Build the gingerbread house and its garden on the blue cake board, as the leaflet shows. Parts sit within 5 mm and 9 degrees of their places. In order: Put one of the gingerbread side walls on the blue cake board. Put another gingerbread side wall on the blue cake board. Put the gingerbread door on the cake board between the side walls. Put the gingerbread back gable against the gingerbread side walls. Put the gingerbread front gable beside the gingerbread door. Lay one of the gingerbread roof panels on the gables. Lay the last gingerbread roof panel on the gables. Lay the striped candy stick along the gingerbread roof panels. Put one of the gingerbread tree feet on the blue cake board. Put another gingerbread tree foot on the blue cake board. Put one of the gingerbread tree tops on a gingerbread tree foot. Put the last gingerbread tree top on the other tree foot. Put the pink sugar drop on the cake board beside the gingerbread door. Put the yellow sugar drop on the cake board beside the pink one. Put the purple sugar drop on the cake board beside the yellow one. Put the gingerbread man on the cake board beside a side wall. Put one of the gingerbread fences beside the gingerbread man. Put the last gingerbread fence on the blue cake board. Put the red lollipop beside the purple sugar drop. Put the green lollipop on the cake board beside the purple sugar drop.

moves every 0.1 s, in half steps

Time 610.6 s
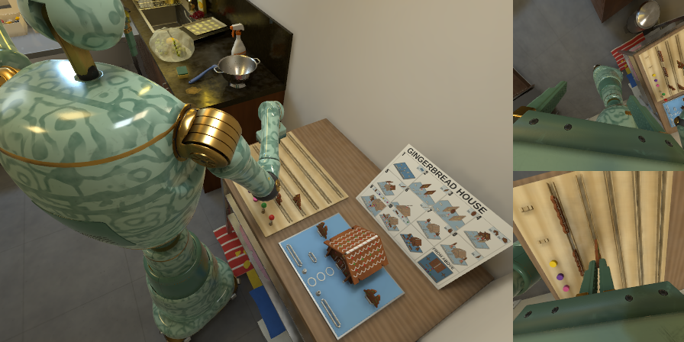C551 R523705443509599505589490545006e512668371 L393610460500600500596500472110e323562440

R527436454500526502500e509500482
R537454440500532502500e539492460
R542476435498536502500e566478442
R544490432498538502500e574468432
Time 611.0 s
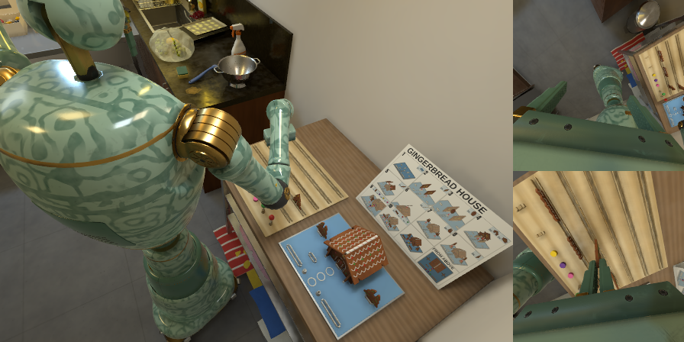C551 R531696431508600504597491522006e519666363 L393610460500600500596500472110e323562440

R541496431499540504500e573460426
R539498431499540504500e563460426
R541496431499538504500e541470431
R541496431501538504500
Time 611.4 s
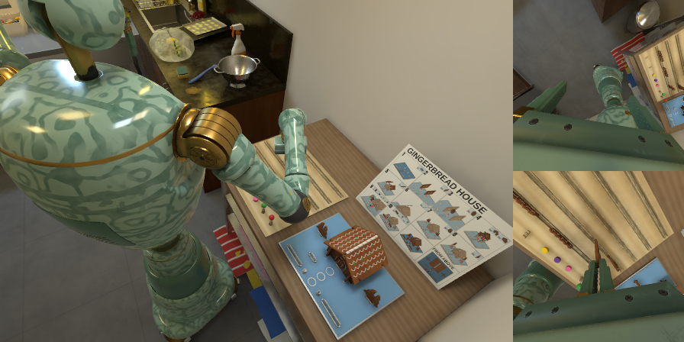C551 R539695417507600502600494494006e531659348 L393610460500600500596500472110e323562440

R540498433500538502500
R540496433498538502500
R540496433498538502500e503484442
R540498435500538502500
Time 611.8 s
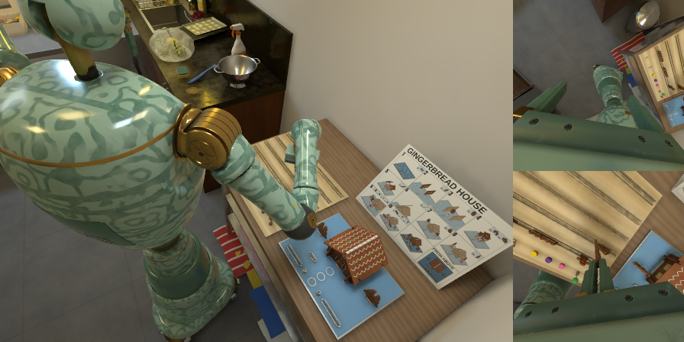C551 R547695402505600501594495466006e533655334 L393610460500600500596500472110e323562440

R540498435500538502500
R542498433498538502500
R540496433498538502500e486492452
R540496433500538502500
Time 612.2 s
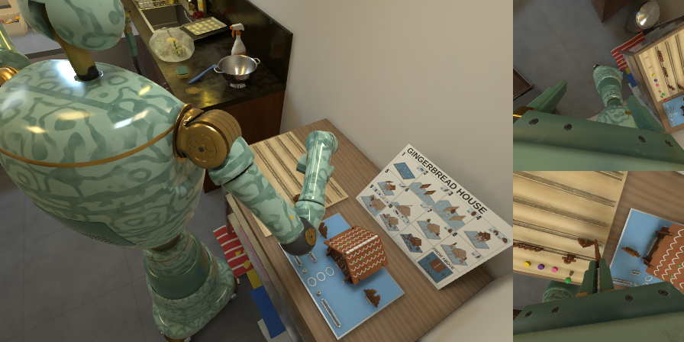C551 R556694388503600500581497441006e530653323 L393610460500600500596500472110e323562440

R540498435500536502500
R540498435498536502500
R540498435498538502500
R540498435500538502500e482498471
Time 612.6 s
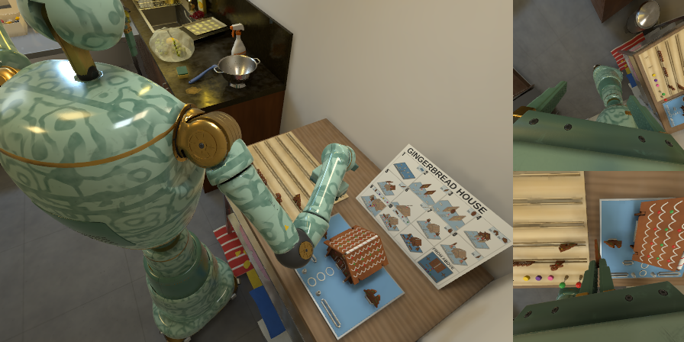C551 R564694374501600500562499421006e527651314 L393610460500600500596500472110e323562440

R536500438500534502500e479502478
R527510454500526502500
R517520472500518500500
R509518486
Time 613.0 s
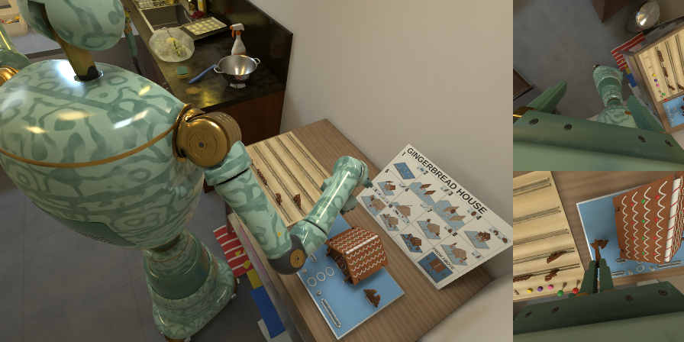C551 R569696365500600500547500412006e523652311 L393610460500600500596500472110e323562440

R503508495
R500502500
hold
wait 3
R500508500
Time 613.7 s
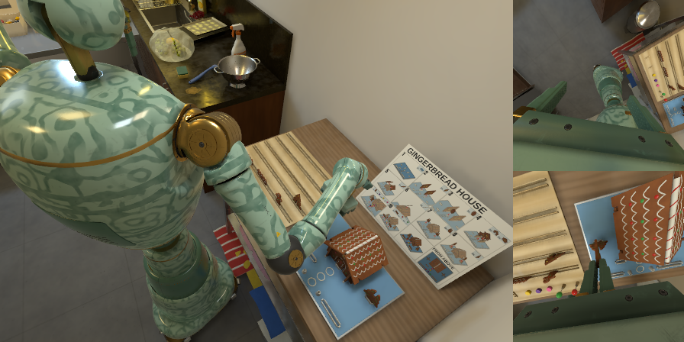C551 R570697365500600500547500412006e522653311 L393610460500600500596500472110e323562440

R500514500
R500516500
R500516500
R498520500
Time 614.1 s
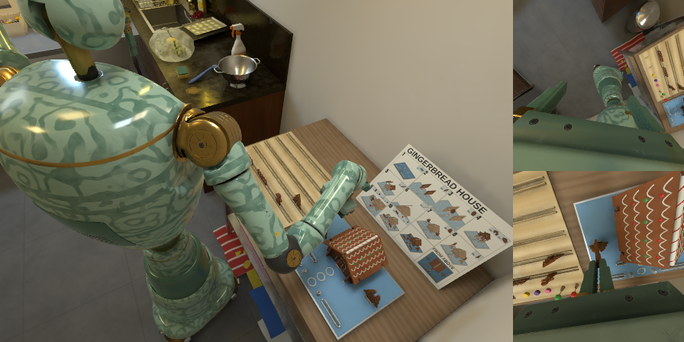C551 R570700365500600500547500412006e521654313 L393610460500600500596500472110e323562440

R498524500500502500500
R500526500e488518513
R500524500e488516513
R500518498e491510508
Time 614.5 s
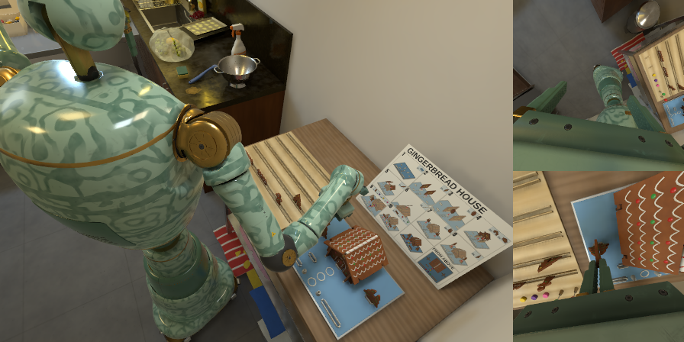C551 R570706365500600500547500412006e518657315 L393610460500600500596500472110e323562440

R500512498
R500510500
R500512500
R500518500
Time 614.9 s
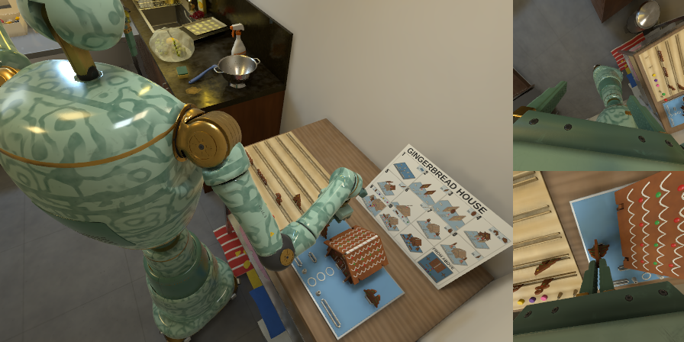C551 R570709365500600500547500412006e517659315 L393610460500600500596500472110e323562440

R498524500
R500524500
R500518500
R500512500
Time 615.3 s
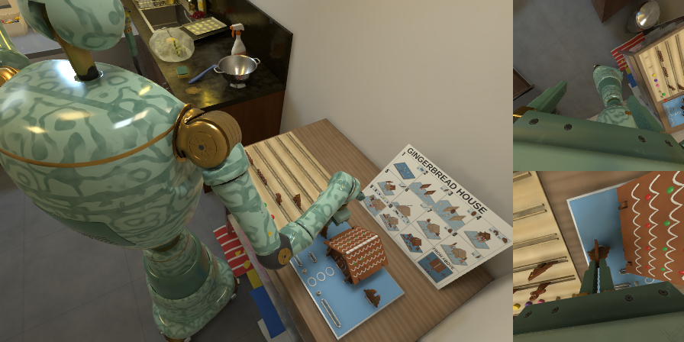C551 R570713365500600500547500412006e516660317 L393610460500600500596500472110e323562440

R500508500
R500506500
hold
hold
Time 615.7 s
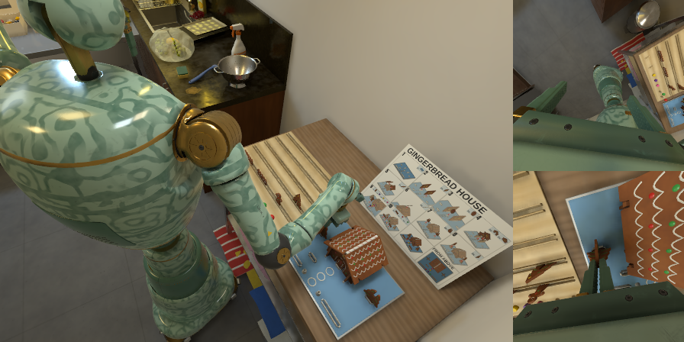C551 R570715365500600500547500412006e516660317 L393610460500600500596500472110e323562440

R500500498
hold
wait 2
R498500500500500500512
hold
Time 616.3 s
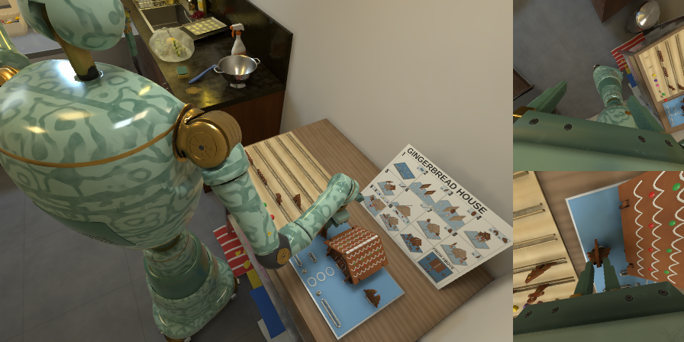C551 R569715365500600500547500412018e516661317 L393610460500600500596500472110e323562440

hold
hold
R502488500
R502468500
R497458505500492500500e511490494
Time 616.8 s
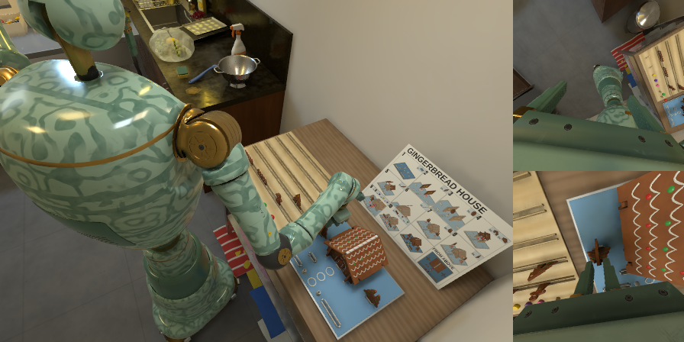C551 R570712365500600500547500412018e516660316 L393610460500600500596500472110e323562440

R491462514500478500500
R486474521500468500482
R483488526500464502500
R483498526500464502500
